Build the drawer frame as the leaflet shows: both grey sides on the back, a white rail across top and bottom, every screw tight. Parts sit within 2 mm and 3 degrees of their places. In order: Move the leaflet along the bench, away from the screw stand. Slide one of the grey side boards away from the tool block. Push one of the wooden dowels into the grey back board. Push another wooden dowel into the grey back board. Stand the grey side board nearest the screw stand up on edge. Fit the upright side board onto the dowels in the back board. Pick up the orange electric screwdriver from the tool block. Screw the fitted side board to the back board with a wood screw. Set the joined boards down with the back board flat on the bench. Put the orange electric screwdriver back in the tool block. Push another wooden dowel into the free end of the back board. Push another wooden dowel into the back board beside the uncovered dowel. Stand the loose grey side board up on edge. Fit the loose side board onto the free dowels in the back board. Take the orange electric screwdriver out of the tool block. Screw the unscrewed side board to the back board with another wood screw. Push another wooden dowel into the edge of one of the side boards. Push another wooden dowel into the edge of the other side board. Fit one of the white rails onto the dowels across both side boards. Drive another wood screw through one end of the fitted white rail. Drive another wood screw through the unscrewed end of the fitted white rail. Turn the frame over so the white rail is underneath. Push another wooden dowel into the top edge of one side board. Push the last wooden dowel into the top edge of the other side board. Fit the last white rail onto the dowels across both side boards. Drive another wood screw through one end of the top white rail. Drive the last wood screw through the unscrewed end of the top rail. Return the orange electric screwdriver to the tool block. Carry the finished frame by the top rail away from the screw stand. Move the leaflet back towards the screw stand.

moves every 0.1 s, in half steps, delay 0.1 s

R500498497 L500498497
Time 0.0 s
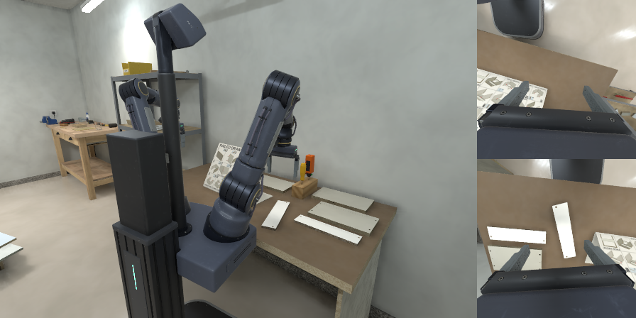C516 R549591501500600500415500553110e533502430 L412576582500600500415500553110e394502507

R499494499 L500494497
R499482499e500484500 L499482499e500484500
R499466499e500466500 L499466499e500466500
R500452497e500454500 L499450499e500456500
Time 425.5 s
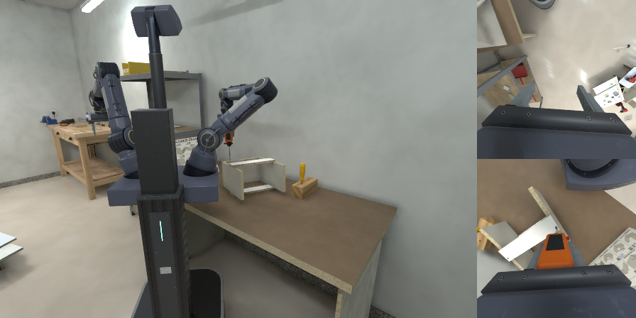C516 R487566590504600491401505509042e532502533 L294565615492599510415498447084e347479553

hold
hold
R502520498
R502522498
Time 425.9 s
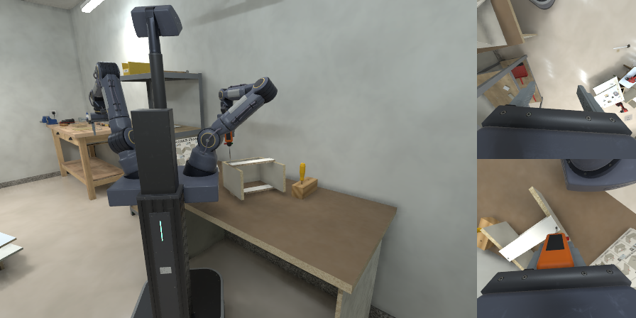C516 R488566590505599491401506509042e532502533 L294565615492599510415498447084e347480553

R501524496
R501526496
hold
R503526495
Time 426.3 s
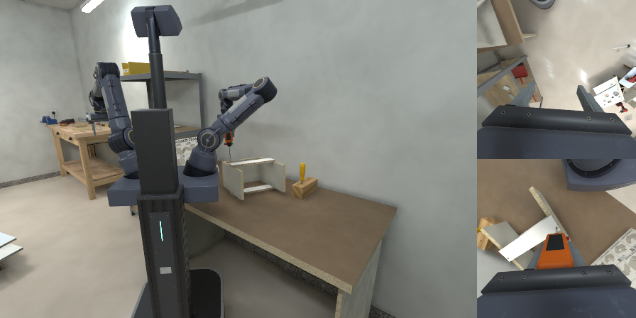C516 R487566590505599490401506509042e532502533 L294565615492599510415498447084e347480553

hold
R501526496
R502526498
R502526498
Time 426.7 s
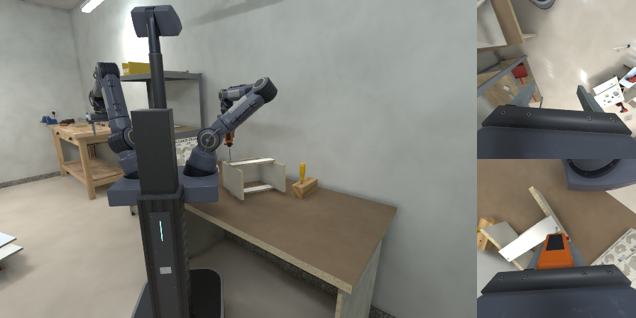C516 R488567590505599490401506509042e532502533 L294565615492599510415498447084e347480553

R501526496
R501526496
R503528495
hold
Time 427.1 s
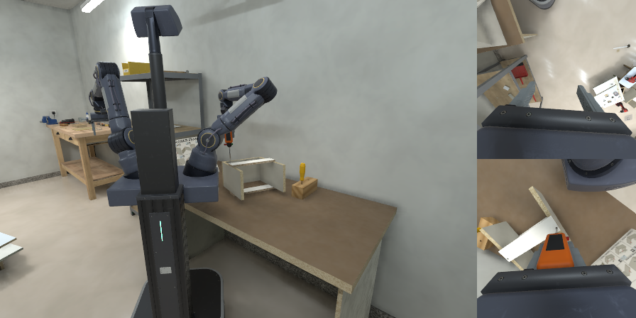C516 R487567590505599490401506509042e532502534 L294565615492599510415498447084e347480553

hold
hold
R501528496
hold
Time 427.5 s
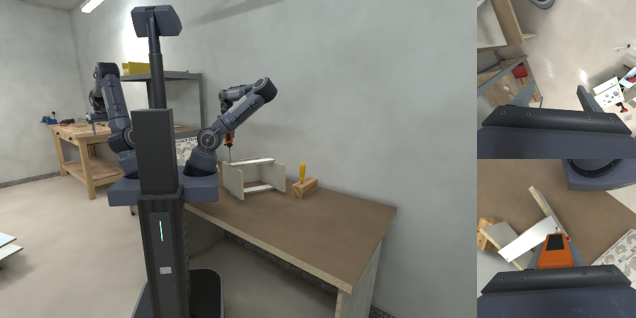C516 R488568590505599490401506509042e532502533 L294565615492599510415498447084e347480553

hold
hold
R504528497
hold
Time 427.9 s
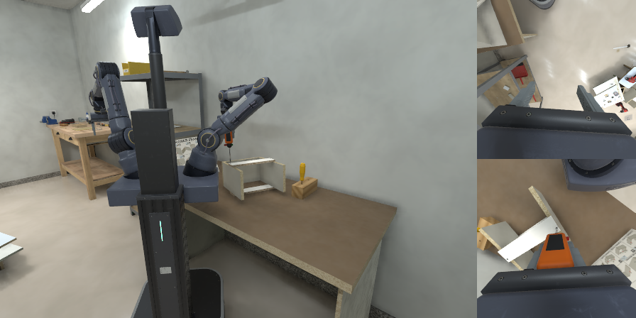C516 R488568590505599490401506509042e532502534 L294564615492599510415498447084e347480553

R501528496
hold
hold
hold
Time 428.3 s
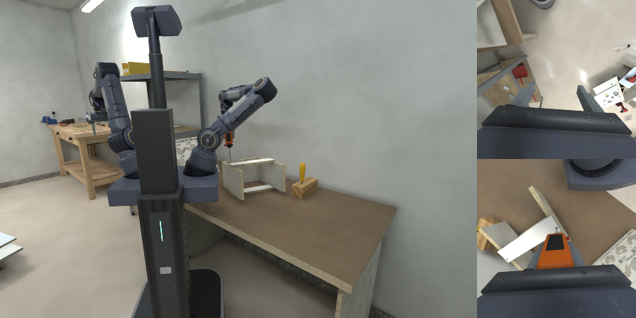C516 R488568590505599490401506509042e532502534 L294564615492599510415498447084e347480553

R503528495
hold
R501528496
hold
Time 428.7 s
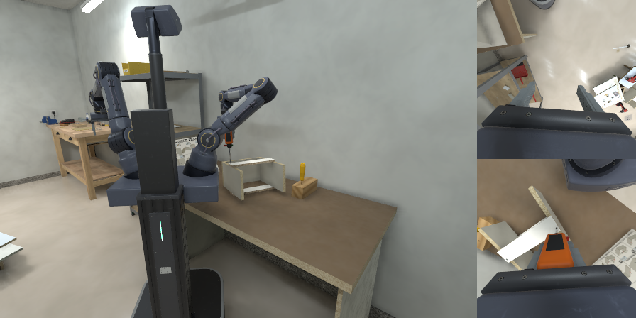C516 R488569590505599490401506508042e532502534 L294564615492599510415498447084e347480553

R501528496
hold
R503528495
hold
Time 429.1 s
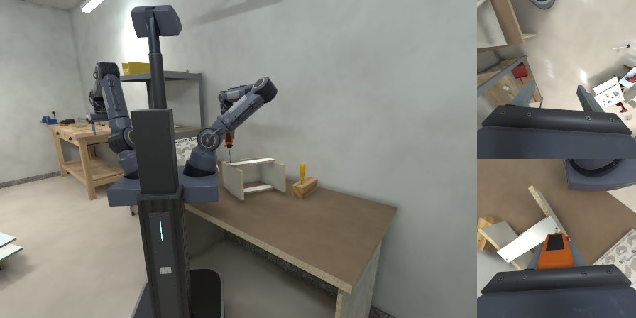C516 R488569590505599490401506508042e532502534 L294564615492599510415498447084e347480553

hold
R502528498
hold
R501528496
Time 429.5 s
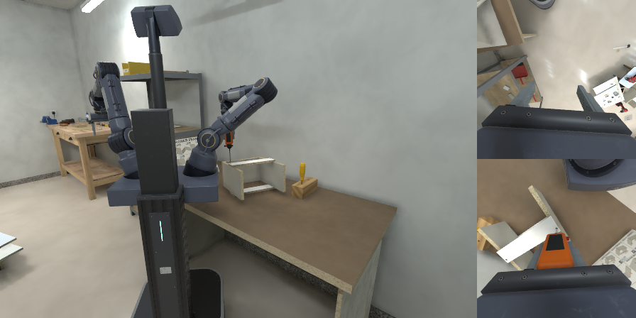C516 R488569590505599490401506508042e532502534 L294564615492599510415498447084e347480553

hold
hold
hold
R503528495
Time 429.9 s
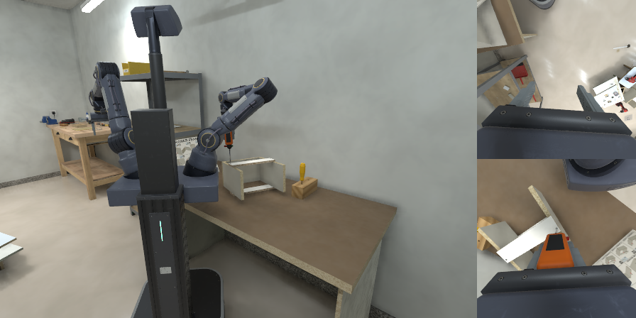C516 R488570590505599490401506508042e532502534 L294564615492599510415498447084e347480553

hold
hold
R502528498
hold
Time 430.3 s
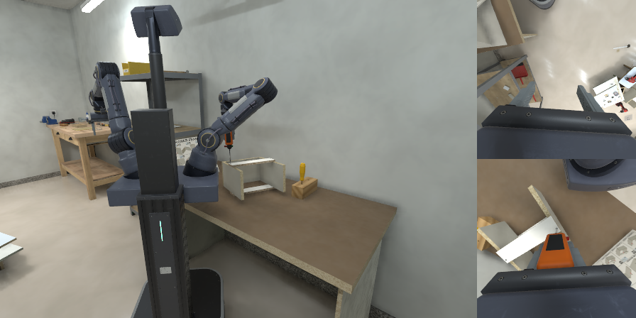C516 R488570590505599491400506508042e532502534 L294564615492599510415498447084e347480553

R501528496
R503528495
hold
hold
